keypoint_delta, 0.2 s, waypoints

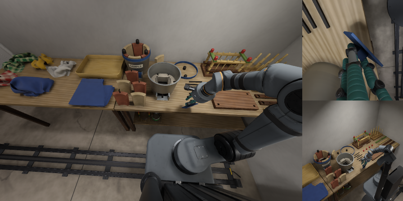R 257 584 365, -10 96 27, 36 28 -89, 28. Base. Camera 675, 0 84 54, 100 0 0

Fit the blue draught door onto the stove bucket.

R484499500509507474497491529 B500500500
